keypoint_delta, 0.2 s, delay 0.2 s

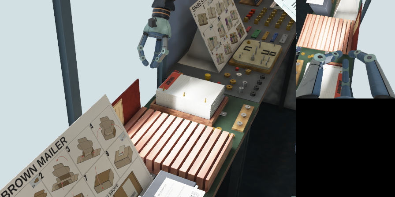R 13 673 1205, -19 80 -57, -70 30 65, 19, tips 0 -18 146, 14 9 146, -15 8 147. Base. Camera 894, 0 56 83, 100 0 0

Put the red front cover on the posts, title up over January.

R441486427508531544506515531t500500500i500500500m500500500
